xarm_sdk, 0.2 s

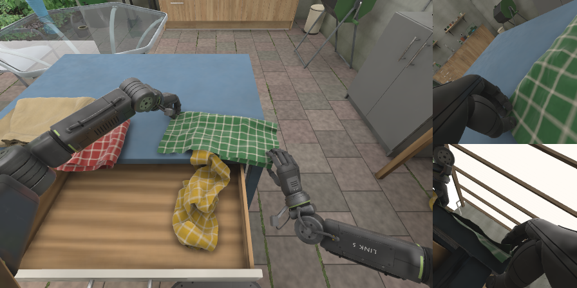R 461 -165 781, 88 30 -37, 35 12 93, 50, tips 13 8 104, 18 70 105, 3 71 106, -10 71 103, -23 72 91. L 654 149 804, 13 -5 -99, -92 37 -14, 9, tips 13 -30 104, 18 -52 105, 3 -51 105, -10 -46 102, -23 -48 91. Base. Head 0 50. Camera 130 -1 1263, 64 0 -77, 0 -100 0
right.set_servo_cartesian([461.4, -164.5, 780.8, 111.8, 0.0, 108.6])
right.set_gripper_position(529)
right.move_thumb(12.5, 7.8, 104.4)
right.move_index(17.5, 70.3, 105.3)
right.move_middle(3.1, 70.8, 105.5)
right.move_ring(-10.4, 70.5, 102.6)
right.move_little(-23.3, 72.3, 91.5)
left.set_servo_cartesian([653.6, 149.4, 804.3, -172.0, -0.2, -112.0])
left.set_gripper_position(94)
left.move_thumb(12.8, -29.6, 103.8)
left.move_index(17.9, -51.6, 104.8)
left.move_middle(3.3, -50.7, 105.1)
left.move_ring(-10.3, -45.7, 102.3)
left.move_little(-23.1, -47.6, 91.4)
base.move(0.0, 0.0, 0.0)
head.move(0.0, 49.9)

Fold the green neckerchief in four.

right.set_servo_cartesian([461.6, -161.8, 781.1, 111.8, -0.1, 108.7])
right.move_thumb(12.6, 7.8, 104.4)
right.move_index(17.5, 70.2, 105.2)
right.move_middle(3.1, 70.9, 105.5)
right.move_ring(-10.3, 70.7, 102.6)
right.move_little(-23.2, 72.3, 91.5)
left.set_servo_cartesian([653.7, 149.4, 803.7, -172.0, -0.2, -112.0])
left.set_gripper_position(118)
left.move_thumb(12.3, -28.1, 104.3)
left.move_index(17.9, -51.7, 104.9)
left.move_middle(3.3, -50.6, 105.1)
left.move_little(-23.1, -47.5, 91.4)
base.move(0.1, -0.1, 0.0)
head.move(-0.2, 49.9)
